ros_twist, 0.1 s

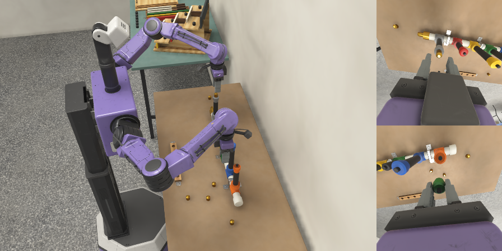R 440 -363 1060, -1 -1 -100, -13 -99 1, 30. L 556 87 1065, 0 -1 -100, -13 -99 1, 40. Base. Camera 94 -1251 2146, 16 71 -69, 97 -26 -4

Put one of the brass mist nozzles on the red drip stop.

right_twist: {linear: {x: 0.091, y: 0.202, z: 0.100}, angular: {x: 0.00, y: 0.00, z: 0.00}}
right_gripper: {position: 0.000}
left_twist: {linear: {x: 0.033, y: 0.230, z: -0.018}, angular: {x: 0.00, y: 0.00, z: 0.00}}
left_gripper: {position: 0.040}
cmd_vel: {linear: {x: 0.000, y: 0.000}, angular: {z: 0.00}}
